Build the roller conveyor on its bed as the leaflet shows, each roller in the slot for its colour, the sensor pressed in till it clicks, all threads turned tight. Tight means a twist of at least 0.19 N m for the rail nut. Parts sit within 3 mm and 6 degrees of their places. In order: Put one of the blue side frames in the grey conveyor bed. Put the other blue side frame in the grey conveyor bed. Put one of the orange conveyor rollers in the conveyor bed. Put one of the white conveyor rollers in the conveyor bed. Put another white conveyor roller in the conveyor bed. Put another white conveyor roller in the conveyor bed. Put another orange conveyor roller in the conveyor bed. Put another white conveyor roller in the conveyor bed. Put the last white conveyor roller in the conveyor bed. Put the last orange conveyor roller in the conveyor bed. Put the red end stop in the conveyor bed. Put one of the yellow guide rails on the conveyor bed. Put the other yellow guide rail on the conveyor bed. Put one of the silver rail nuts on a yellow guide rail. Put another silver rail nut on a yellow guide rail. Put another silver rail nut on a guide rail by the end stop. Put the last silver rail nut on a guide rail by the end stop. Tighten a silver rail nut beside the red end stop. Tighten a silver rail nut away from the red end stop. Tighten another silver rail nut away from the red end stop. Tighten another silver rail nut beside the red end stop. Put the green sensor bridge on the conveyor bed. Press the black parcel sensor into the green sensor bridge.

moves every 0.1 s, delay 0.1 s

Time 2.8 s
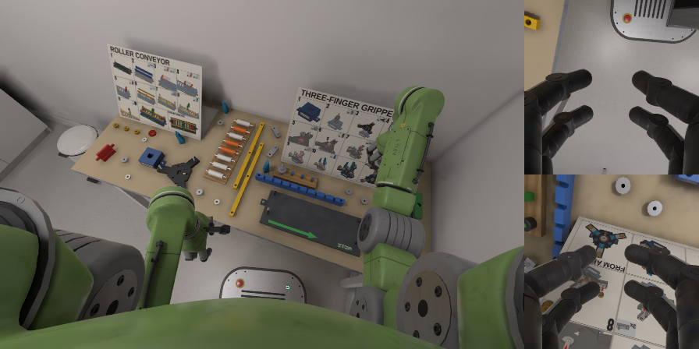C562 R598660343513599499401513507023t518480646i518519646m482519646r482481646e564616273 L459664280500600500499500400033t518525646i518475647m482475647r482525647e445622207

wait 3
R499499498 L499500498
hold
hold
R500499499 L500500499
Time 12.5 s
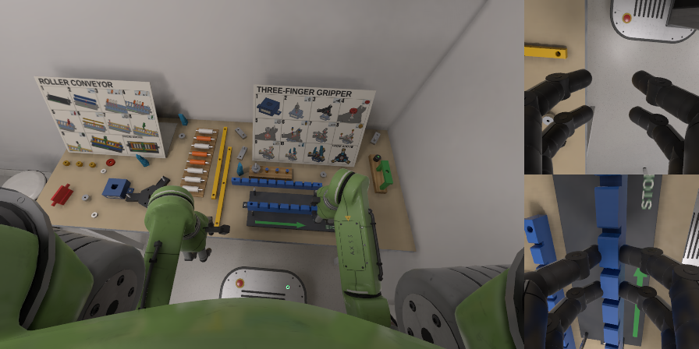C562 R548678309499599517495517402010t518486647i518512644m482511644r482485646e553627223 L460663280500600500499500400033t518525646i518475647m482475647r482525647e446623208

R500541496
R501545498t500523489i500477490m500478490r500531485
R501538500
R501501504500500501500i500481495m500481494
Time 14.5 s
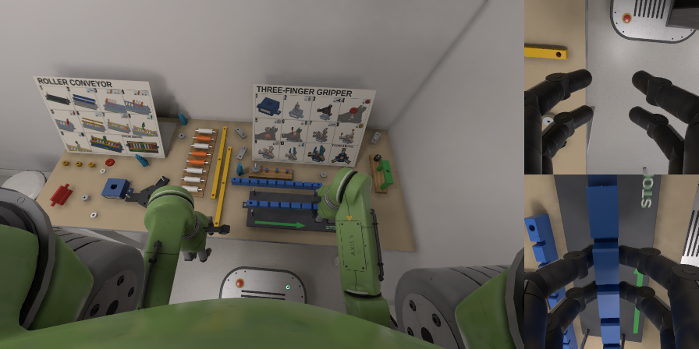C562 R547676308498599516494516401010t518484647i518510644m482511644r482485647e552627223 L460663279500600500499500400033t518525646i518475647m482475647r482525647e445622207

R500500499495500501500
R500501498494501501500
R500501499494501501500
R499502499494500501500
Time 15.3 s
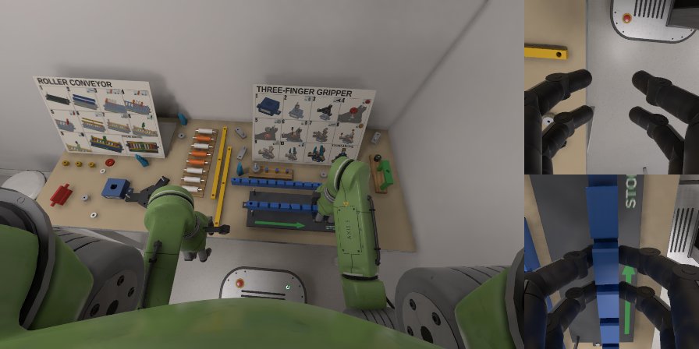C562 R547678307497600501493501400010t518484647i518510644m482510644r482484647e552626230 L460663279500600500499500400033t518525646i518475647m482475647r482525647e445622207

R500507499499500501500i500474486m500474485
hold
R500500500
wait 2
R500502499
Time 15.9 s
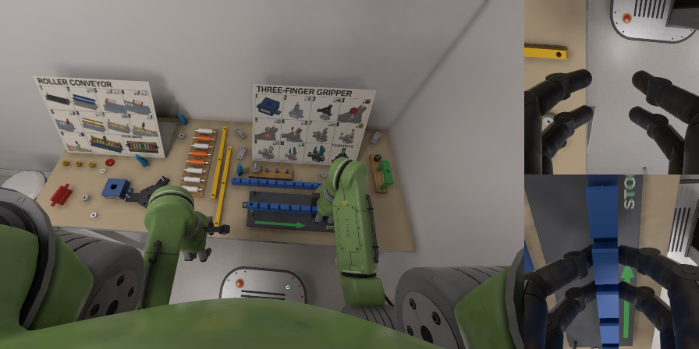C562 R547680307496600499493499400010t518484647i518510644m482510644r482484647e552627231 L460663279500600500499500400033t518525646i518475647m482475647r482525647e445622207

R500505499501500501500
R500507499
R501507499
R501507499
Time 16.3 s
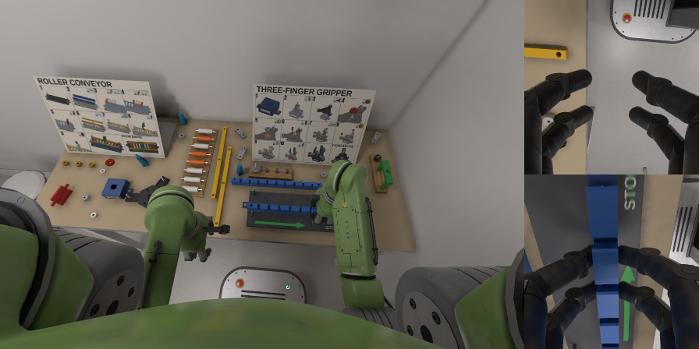C562 R547683307496600500493500400010t518484647i518510644m482510644r482484647e552628230 L460663279500600500499500400033t518525646i518475647m482475647r482525647e445622207

R500507500t500521490i500474485m500473484r500528486
R499509500
R500513500
R500519500
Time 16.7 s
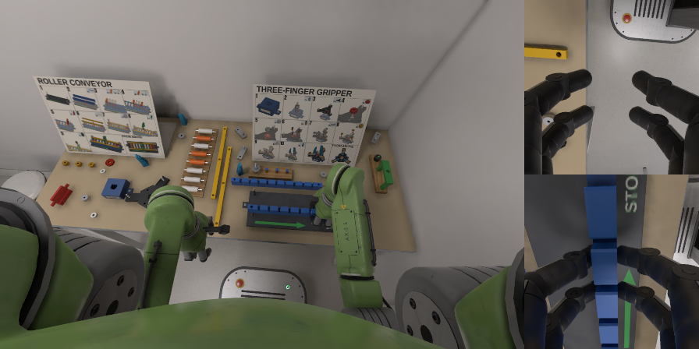C562 R547686307496600500493500400009t518484647i518510643m482510644r482484647e552629230 L460663279500600500499500400033t518525646i518475647m482475647r482525647e445622207

R500524500
R500521500
R500515500
R500508500
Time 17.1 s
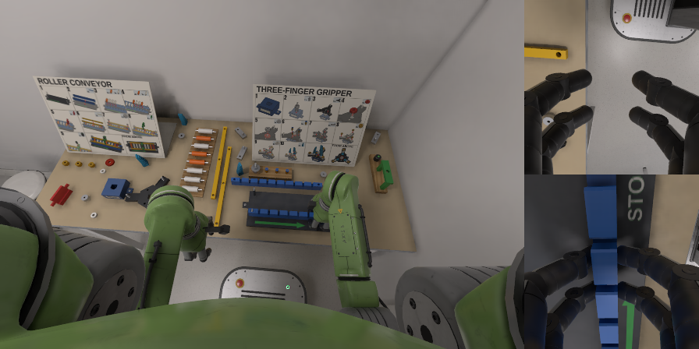C562 R547695307496600500493500400009t518484647i518510643m482510644r482484647e551632230 L460663279500600500499500400033t518525646i518475647m482475647r482525647e445622208

hold
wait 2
R500500500t500514495i500482492m500482491r500519493
Rt500503499i500495499m500495499r500505499
Rt500499500i500501500m500501500r500499500
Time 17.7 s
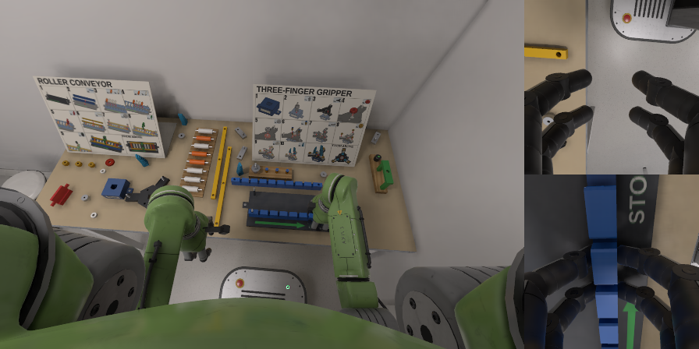C562 R547697306495600500493500400010t518484647i518510643m482510644r482484647e552632229 L460663279500600500499500400033t518525646i518475647m482475647r482525647e445622207

Rt500499500m500501500
Rt500499499i500501499m500501499r500499499
Rt500498499i500502499m500502499r500498499
Rt500497500i500502500m500502500r500497500
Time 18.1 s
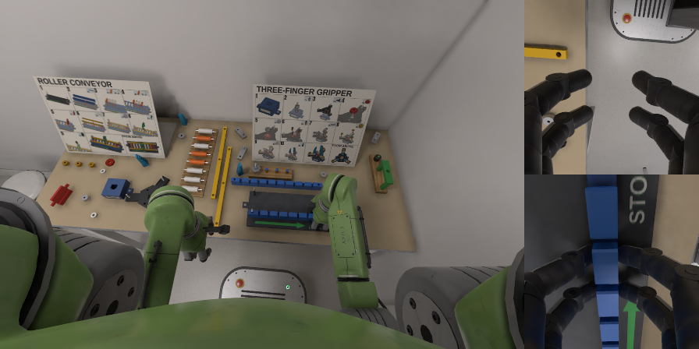C562 R547697307495600500493500400014t518482648i518512644m482512645r482482648e552632229 L460663279500600500499500400033t518525646i518475647m482475647r482525647e445622207

Rm500502500r500498500
Rt500499500i500502501m500502501
R500500500
Ri500501501
Rt500501500i500503502m500503501r500501500
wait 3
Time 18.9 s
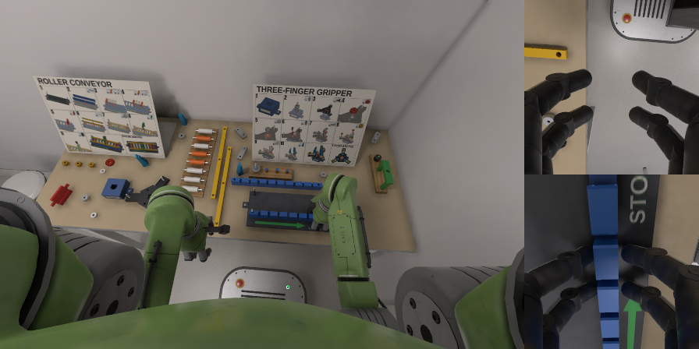C562 R547697307495600500493500400021t518480647i518517646m482517646r482480647e552632230 L460663279500600500499500400033t518525646i518475647m482475647r482525647e445622207

R500497500
R500487500
R498477502501500500500i500501500r500500499
R493468506502500499500i500502500m500501500
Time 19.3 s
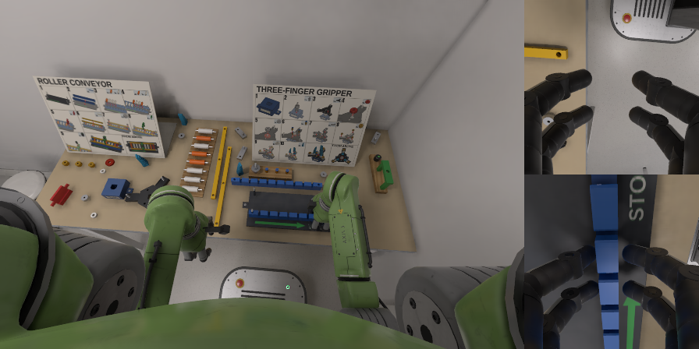C562 R547693307495600501493500400021t518480647i518517646m482518646r482480647e551632229 L460663279500600500499500400033t518525646i518475647m482475647r482525647e445622207

R485465514504500499500m500502501
R473468528508500498500i500501501
R462475540511500498500
R455485546513500497500i500501500
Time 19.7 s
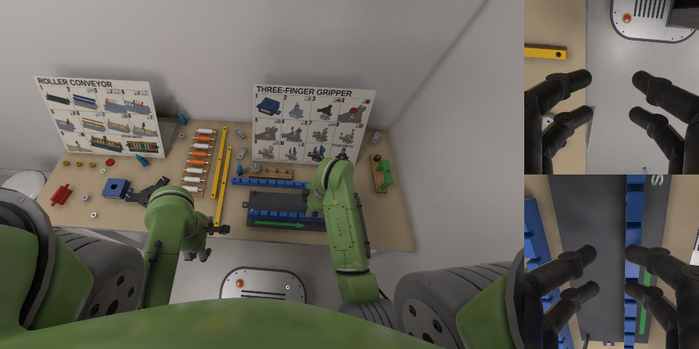C562 R539680316498600510493509401023t518480647i518519646m482519647r482480646e552630233 L460663280500600500499500400033t518525646i518475647m482475647r482525647e445623208

R453496547514500498500
R455505546514500498500
R460511540513500498500
R471516529510500499500
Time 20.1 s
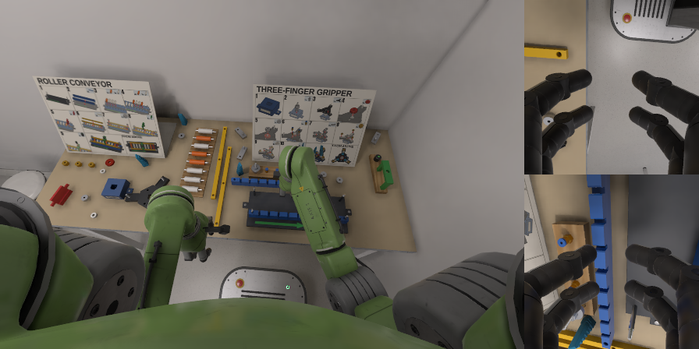C562 R522679332501597525494525403023t518480647i518520646m482519647r482480646e549633246 L460663279500600500499500400033t518525646i518475647m482475647r482525647e445622207

R483517517507500500500
R494511507
R499504501
hold
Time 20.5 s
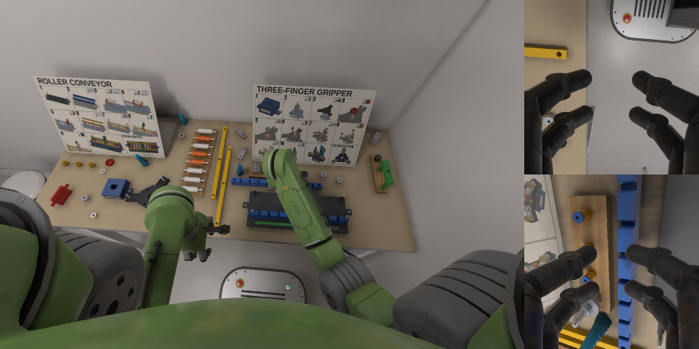C562 R514684341503594535494535406024t518480647i518520646m482519647r482480646e546635251 L460663279500600500499500400033t518525646i518475647m482475647r482525647e445622207

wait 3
R501500499
hold
hold
R501512499t500502499m500499499r500501500
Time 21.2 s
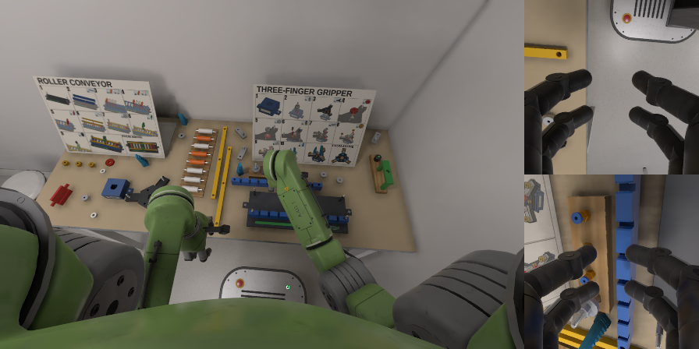C562 R514684341503594535494535407024t518480647i518520646m482519647r482480646e546635250 L460663279500600500499500400033t518525646i518475647m482475647r482525647e445622207

R502523498t500504499i500498500m500496499r500503500
R502527498500500501500t500507498i500493498m500492498r500508498
R501523499t500501500i500499500m500499500r500501500
R500515499t500498501m500502501
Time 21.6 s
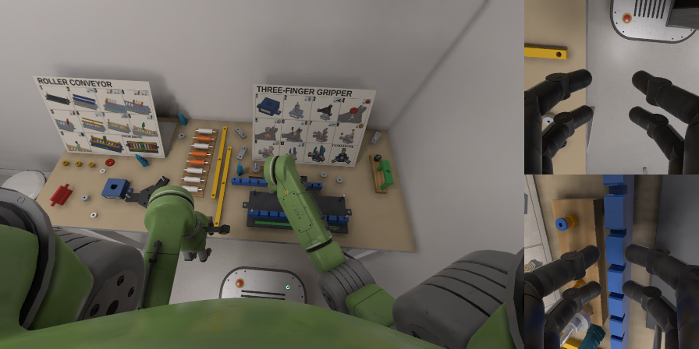C562 R514692341502594535494535407017t518484646i518518646m482516646r482483646e546637250 L460663279500600500499500400033t518525646i518475647m482475647r482525647e445622207

Rt500497501i500502501m500504501r500497501
Rm500502501
hold
hold
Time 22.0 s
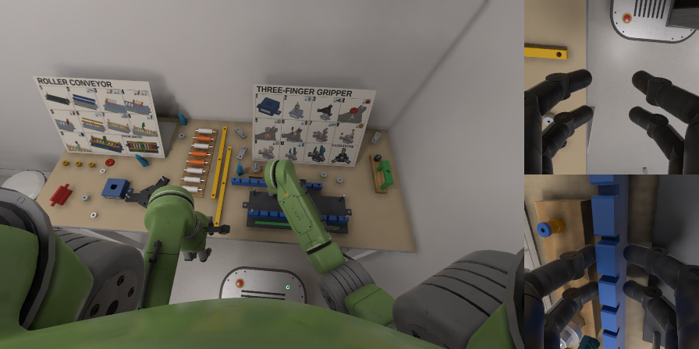C562 R514696341502594535494535407020t518482647i518518646m482519647r482482646e547637249 L460663279500600500499500400033t518525646i518475647m482475647r482525647e445622207

hold
hold
R500498500
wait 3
Rt500506500i500496500m500494500r500505500
hold
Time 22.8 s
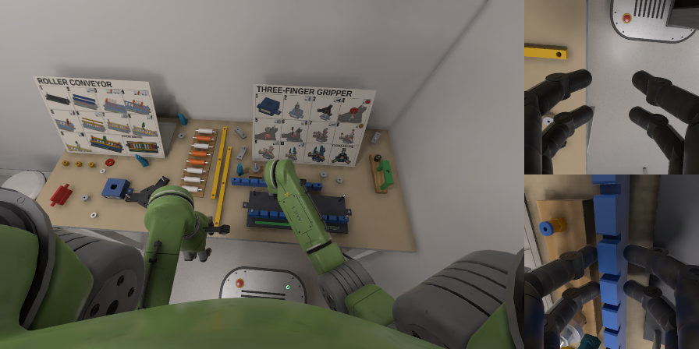C562 R514695341502594535494535407020t518482647i518518646m482519647r482482646e546637249 L460663279500600500499500400033t518525646i518475647m482475647r482525647e445622207

Rt500506499i500496500m500494499r500505500
Ri500496498m500493497r500505498
Rt500512494i500485493m500482492r500516493
Rt500519491i500475488m500472486r500525487
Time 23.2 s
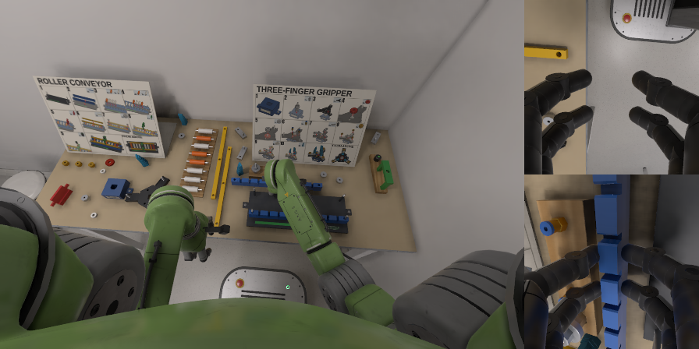C562 R514695341502594535494535407014t518485647i518516647m482516647r482485647e546637249 L460663279500600500499500400033t518525646i518475647m482475647r482525647e445622207

R501495500t500521490i500472486m500469484r500528486
R501486500t500519491r500526487
R503476499m500470484
R507468497i500471485
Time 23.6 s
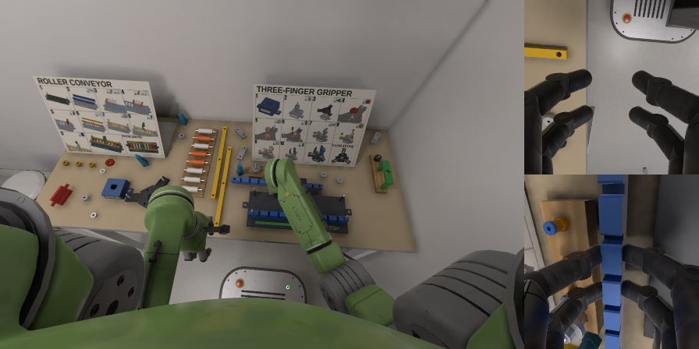C562 R514693341502594535494535407010t518488646i518515646m482514647r482488645e547637249 L460663279500600500499500400033t518525646i518475647m482475647r482525647e445622207

R515465492
R525465487
R532470480500500499500
R534477474
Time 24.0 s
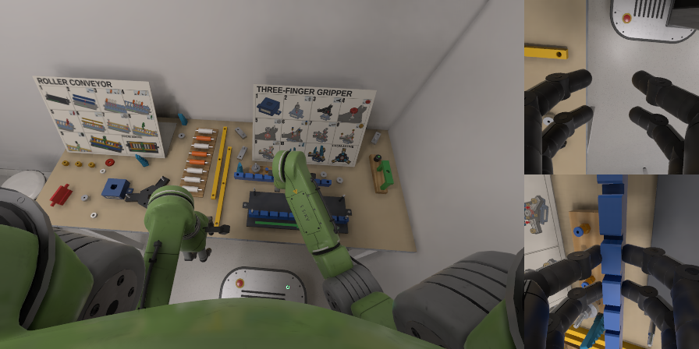C562 R520680338501594535494535407010t518488646i518515646m482514647r482488645e549635246 L460663279500600500499500400033t518525646i518475647m482475647r482525647e445622207

R529488475
R521500481
R513505489
hold
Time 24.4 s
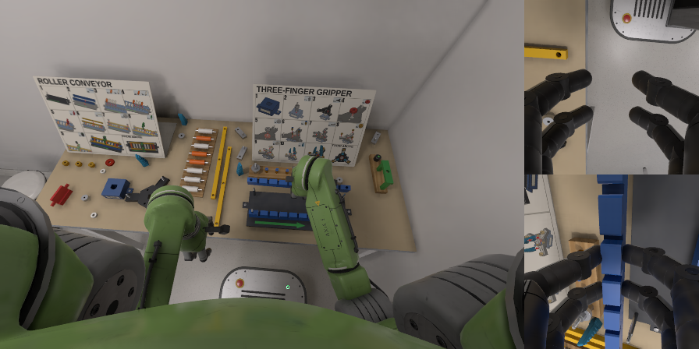C562 R532674329502593536494536407010t518488646i518515646m482514647r482488645e553633235 L459663279500600500499500400033t518525646i518475647m482475647r482525647e445622208

R501501499
hold
hold
hold
